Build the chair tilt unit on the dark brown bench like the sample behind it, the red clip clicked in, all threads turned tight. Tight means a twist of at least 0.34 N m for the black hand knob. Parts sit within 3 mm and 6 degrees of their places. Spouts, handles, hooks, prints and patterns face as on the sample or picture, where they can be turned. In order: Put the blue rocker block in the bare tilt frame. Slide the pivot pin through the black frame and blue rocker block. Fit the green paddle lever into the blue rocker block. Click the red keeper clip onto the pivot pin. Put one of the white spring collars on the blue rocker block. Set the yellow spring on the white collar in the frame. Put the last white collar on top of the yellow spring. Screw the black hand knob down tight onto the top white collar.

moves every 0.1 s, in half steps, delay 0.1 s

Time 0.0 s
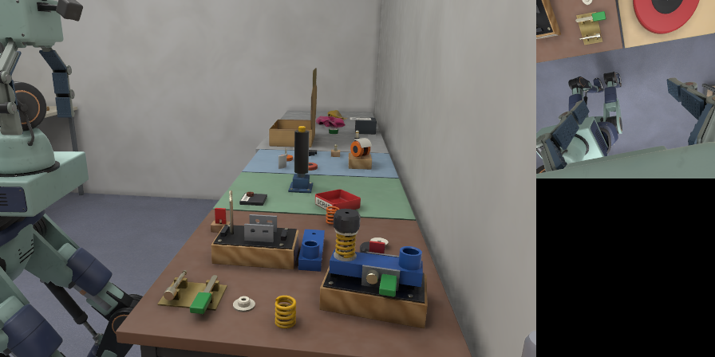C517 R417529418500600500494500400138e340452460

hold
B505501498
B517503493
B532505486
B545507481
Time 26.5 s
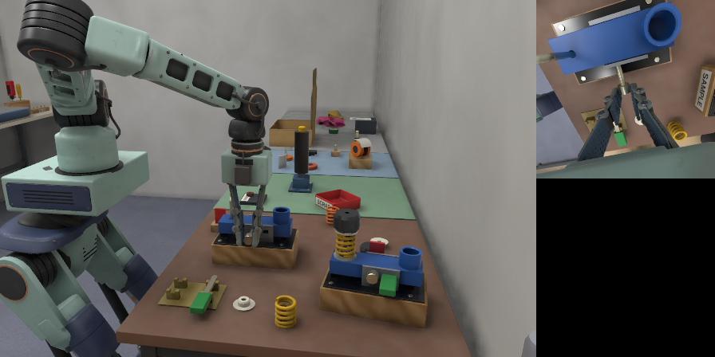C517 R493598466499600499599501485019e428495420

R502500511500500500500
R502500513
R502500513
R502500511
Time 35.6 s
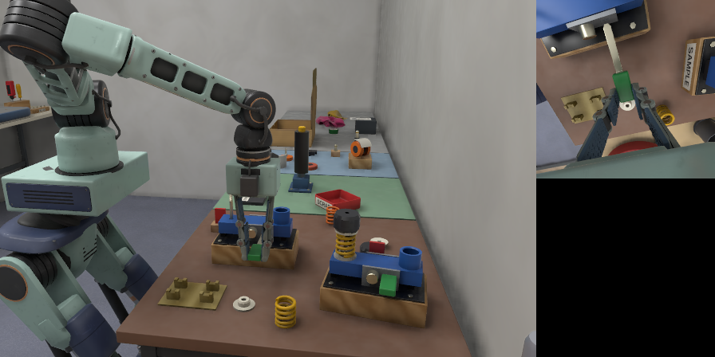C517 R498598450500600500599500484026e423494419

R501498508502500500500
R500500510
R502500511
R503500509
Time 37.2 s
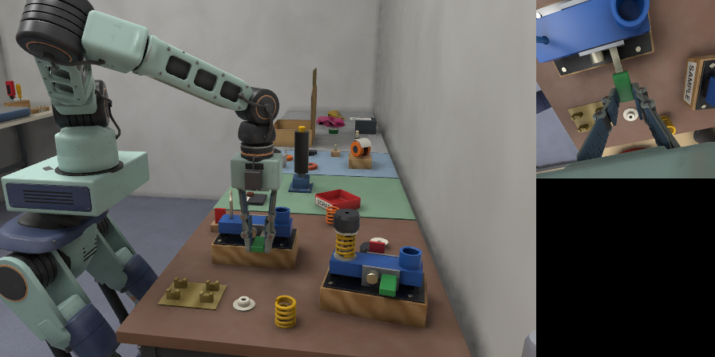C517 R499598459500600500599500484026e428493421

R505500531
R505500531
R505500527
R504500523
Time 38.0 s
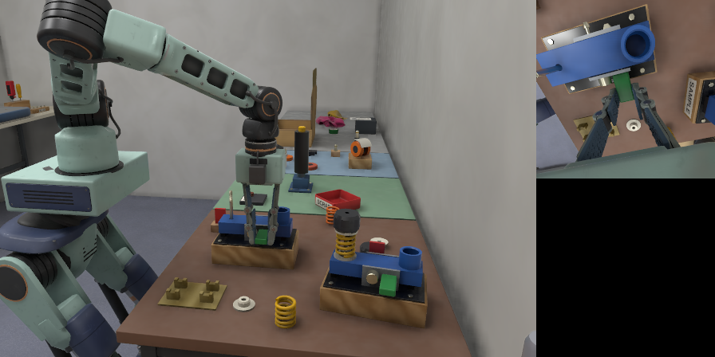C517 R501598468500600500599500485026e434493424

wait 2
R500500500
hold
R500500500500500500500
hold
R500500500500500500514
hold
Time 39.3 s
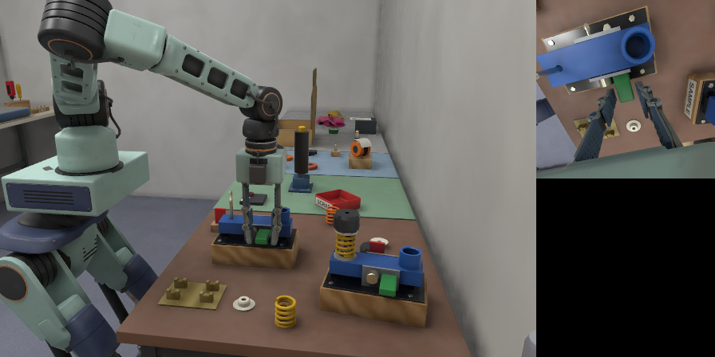C517 R501598468500600500599500485040e434493424

R499456506500504500500
R491434519500514500500
R482424533500526500490
R471420550500540500500
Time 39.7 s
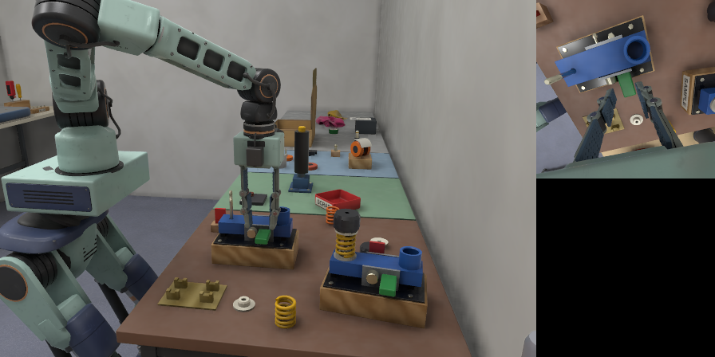C517 R499585472501600500597499474038e430484427

R463428563500552502500
R462436571500558502500
R461446575502560502500
R456462580502566500500e484442556
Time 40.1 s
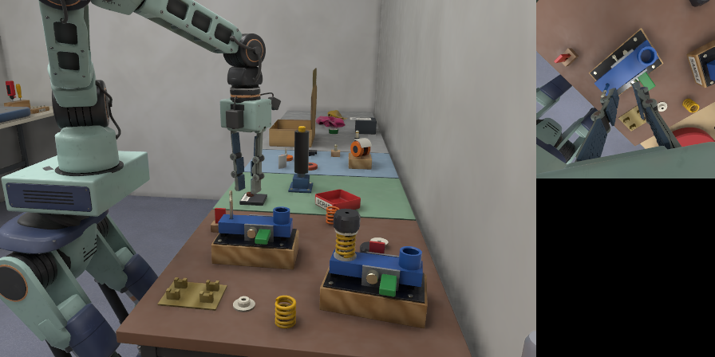C517 R489569489501600500574499432030e425469438

R456482582502568500500
R456510582502568502500
R458532580502566502500
R459552574502562500500
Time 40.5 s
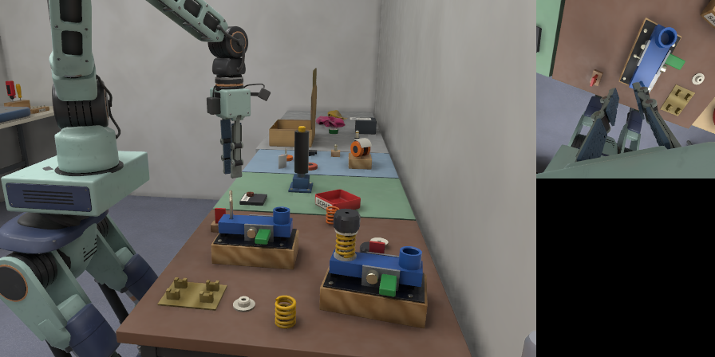C517 R481571505500600499537499407030e425457454

R462564569502558500500
R465568565502556500500
R470562560502550500500
R476548545502538500500
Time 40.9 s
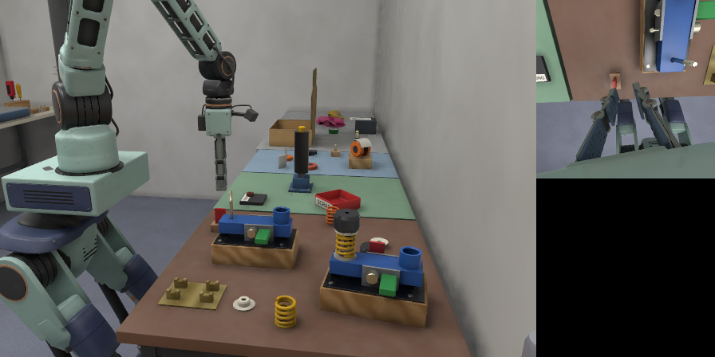C517 R472587520500600499493499400030e435452472

R485530526502524500500
R492514513
hold
R500500500500500498500
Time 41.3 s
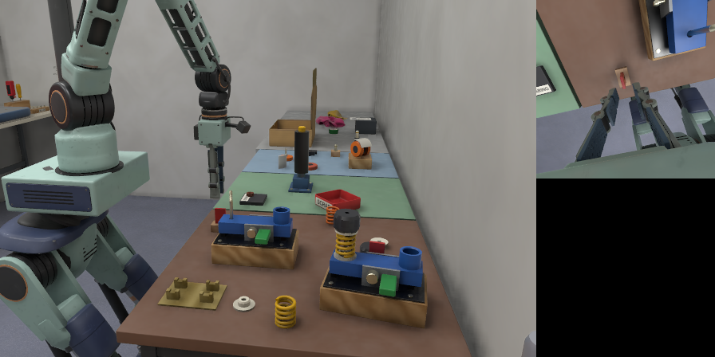C517 R471590522500600500486500401030e438453476

hold
R500500500500500500500
R500502500
R504518503500504500500
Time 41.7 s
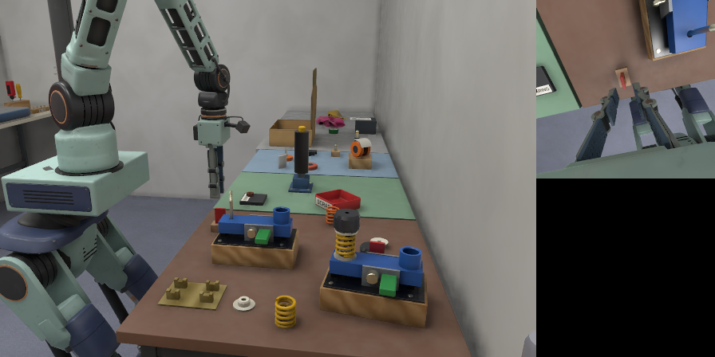C517 R471590522500600500485500401030e438453476

R505538507500506500500e549526496
R505546507e559536488
R504544503e553536489
R500538502500502500500e542534489
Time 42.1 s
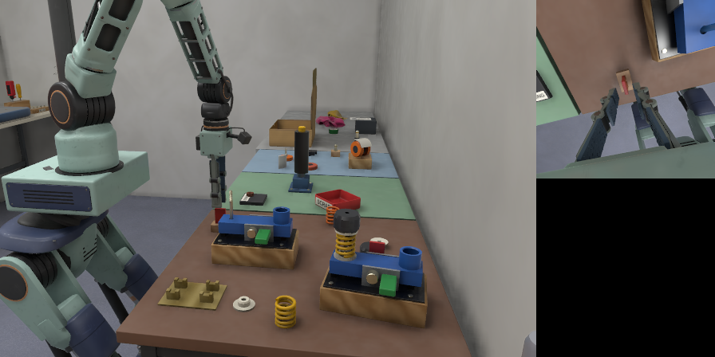C517 R472600523500600500483500402030e449460475

R500532500e537532488
R500518500e520518491
R500506500e507506497
hold
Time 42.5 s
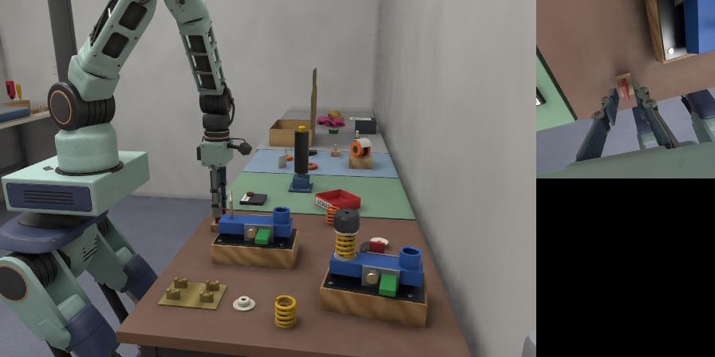C517 R472603524500600500482500402030e454464473

R500500500500500500470
hold
hold
hold
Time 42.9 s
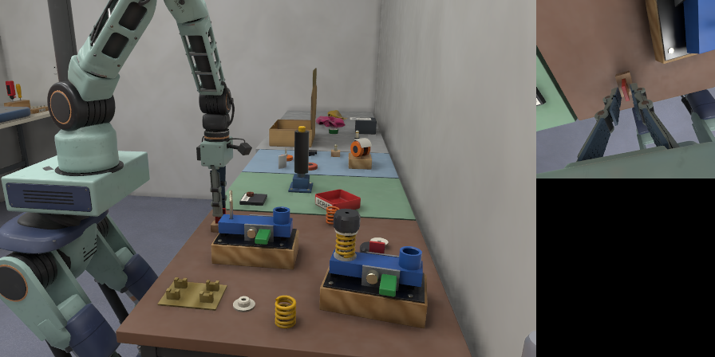C517 R472603524500600500482500402006e454464473

hold
hold
hold
hold
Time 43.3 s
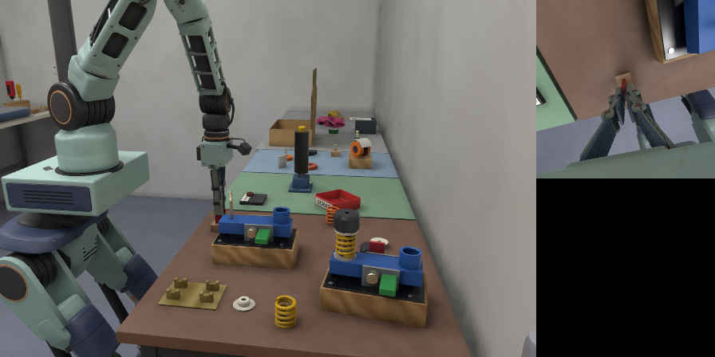C517 R472603524500600500482500402005e454464473

hold
hold
R500480500e487496482
R502458498e472492465
R510436488e453484455
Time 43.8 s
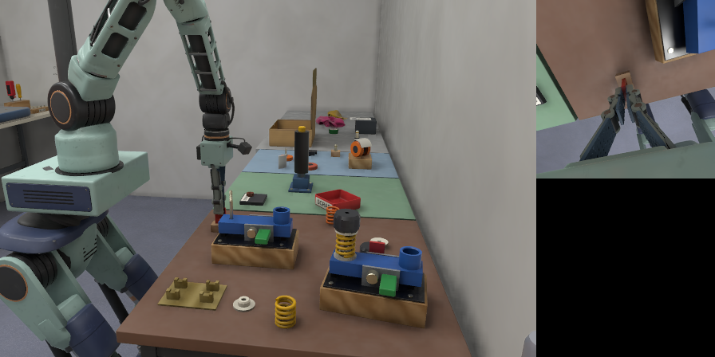C517 R472600524500600500482500402005e451463469

R522424475
R540434456500498500500
R557450439
R567462430
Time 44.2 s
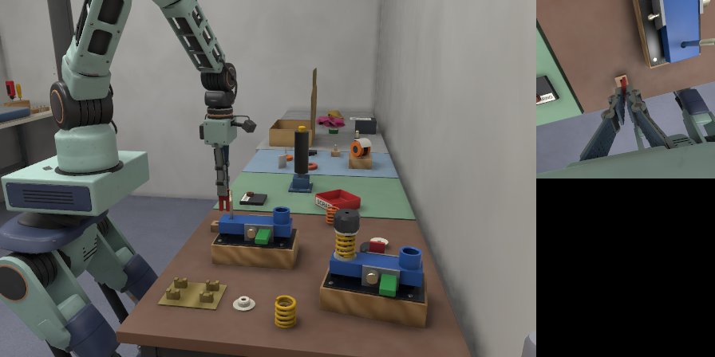C517 R478586516500600500483500401005e440460459

R567470430
R564478432498498500500
R560486433
R545496449
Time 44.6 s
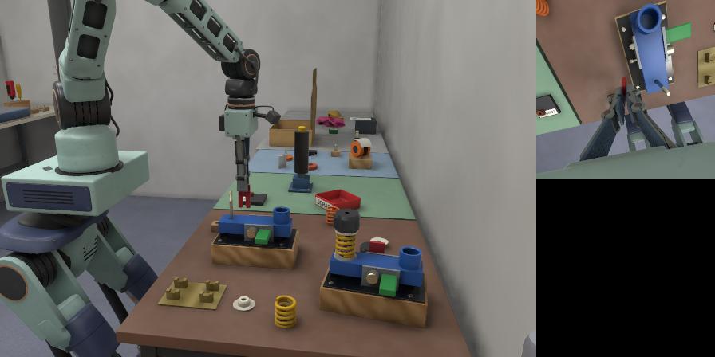C517 R492580501499600500484500401005e437465450

R528502468498500500500
R515504486
R505502497
hold
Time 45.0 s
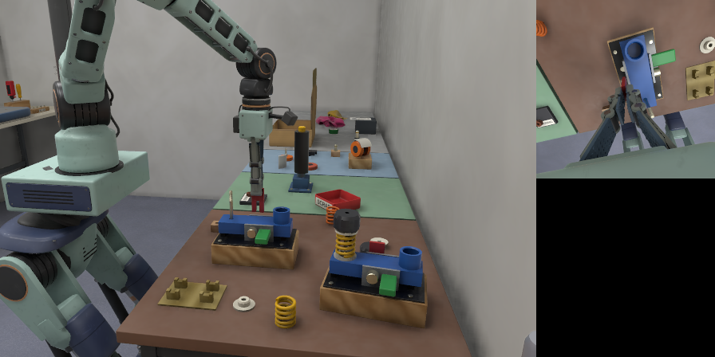C517 R498580495499600499484499401005e439467449

hold
R498502500
R498506500
R498510500502500498500
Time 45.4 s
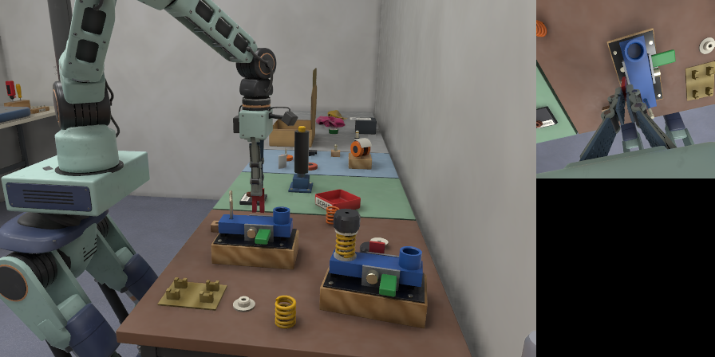C517 R497581495499600499484499401005e439467449

R498510502
R498508500500500498500
R500510500
R500510500
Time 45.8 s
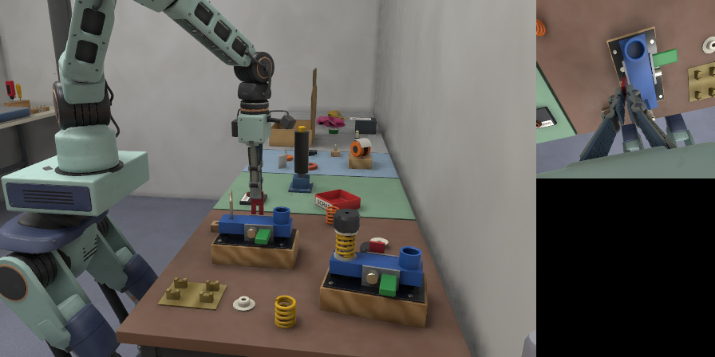C517 R497583495501600500484500401005e439467448

R500510500
R500510500
R500510500
R500510500
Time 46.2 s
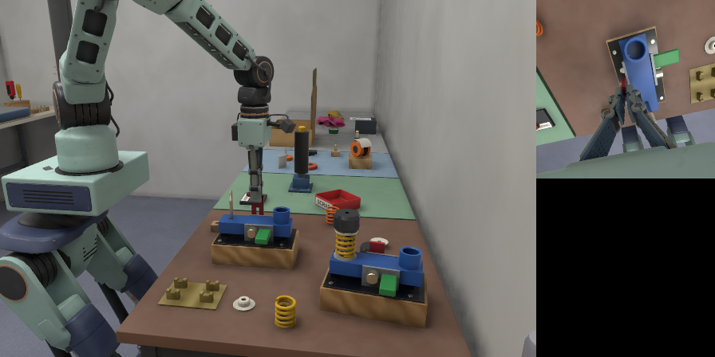C517 R497585495501600500484500401005e440468448

R500510500
R500510500
R500510500
R500510500
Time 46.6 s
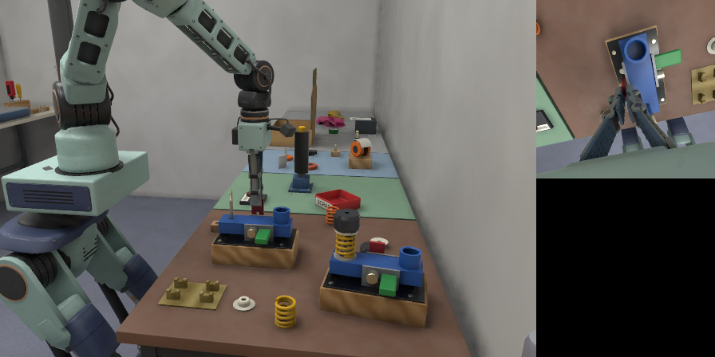C517 R497587495501600500484500401005e441469448

R500510500
R498510500
R498508498
R500506498
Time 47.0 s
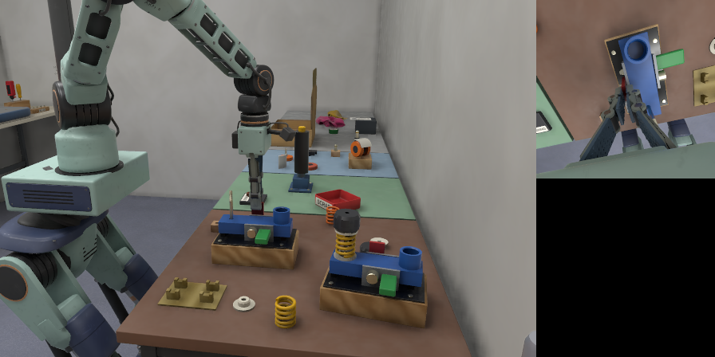C517 R497590495501600500484500401005e442469448

hold
hold
hold
R500504500
R500508500
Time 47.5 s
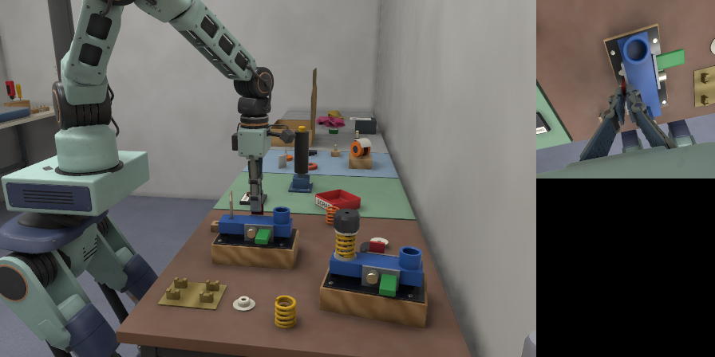C517 R497590495501600500484500401005e443470448

R500510502
R500508500
R500510500
R498512500
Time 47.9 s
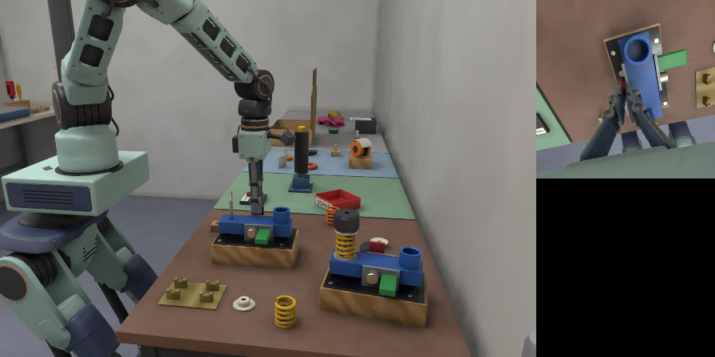C517 R497591495500600500484500401005e444471447

hold
hold
R498508500
R498504500
R498500500
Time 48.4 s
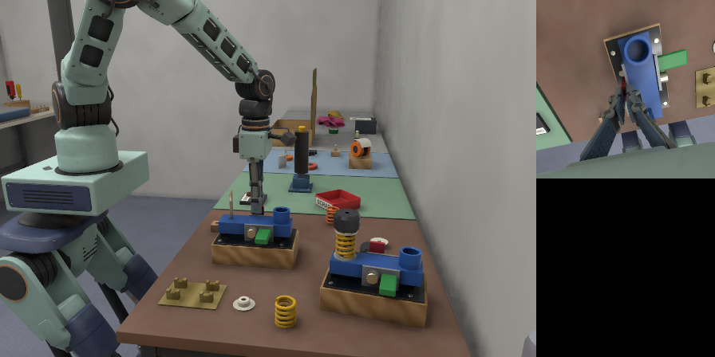C517 R497591495500600500484500401005e444471447

R498498500
R498496500
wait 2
R500500500500500500500
hold
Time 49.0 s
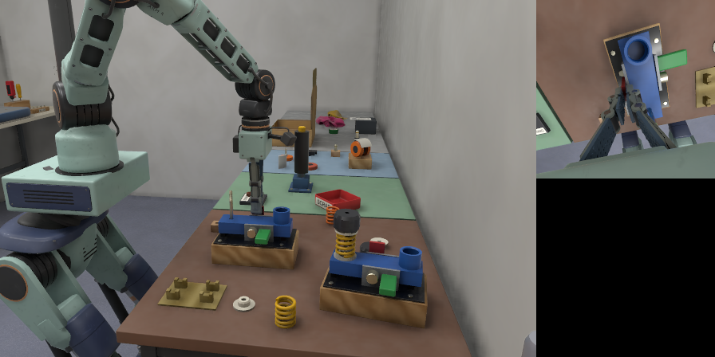C517 R497591495500600500484500401005e444471447

hold
hold
R498500500500500500518
hold
hold
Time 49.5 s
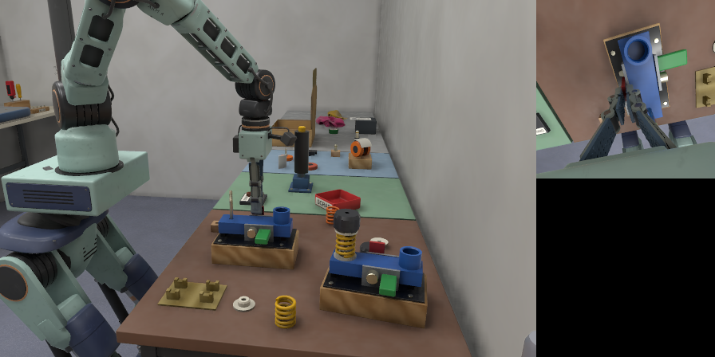C517 R497591495500600500484500401011e444471447

hold
hold
hold
R500476498500500498500
R498454487
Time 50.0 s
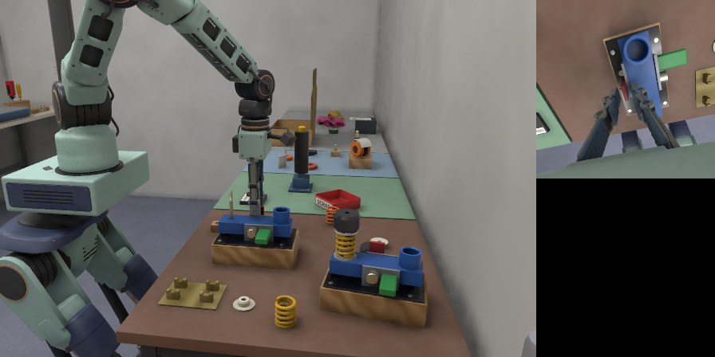C517 R497589495501600501484501401024e442470447

R494456452
R494474416500500500522
R494490393
R491502389
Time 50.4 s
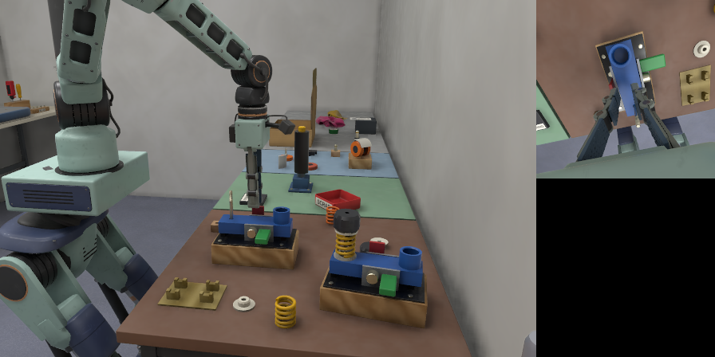C517 R496583479501600501484501401033e430468441

R491512389
R492522391498500502500
R492532391
R493542397
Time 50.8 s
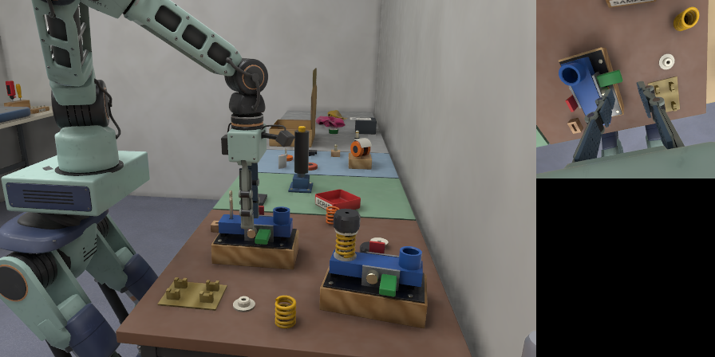C517 R494586458500600501484501401046e421473433

R494550406
R494554416
R494542438
R497528461
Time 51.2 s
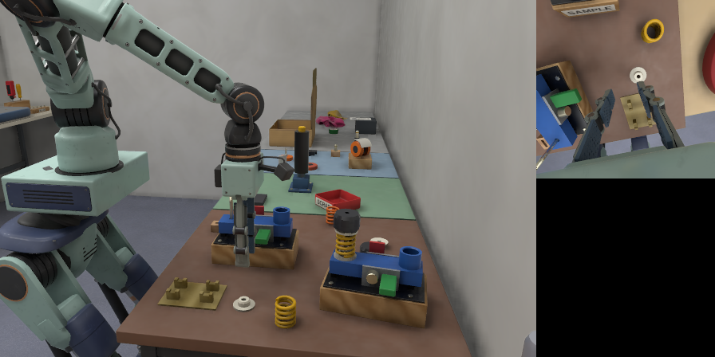C517 R493597438500600501484501401046e419481425

R499514482
R501504496
hold
hold
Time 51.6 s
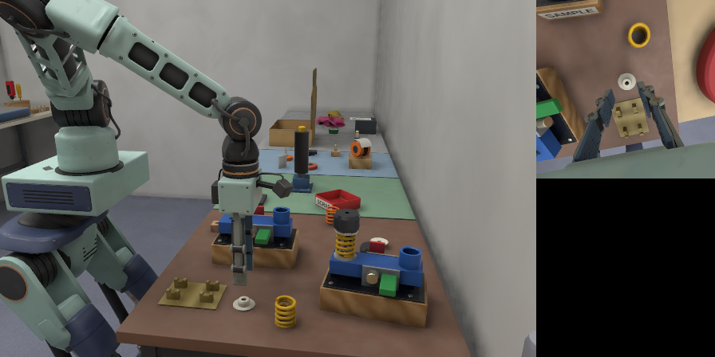C517 R492600435500600500484500401046e419483424

R498520500
R498540500
R498548500
R498546498
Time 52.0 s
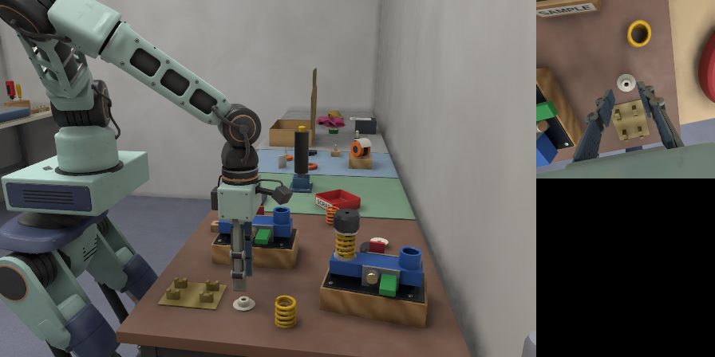C517 R492605435500600500484500401046e421486423

R498540498
R498530500
R500516500
hold
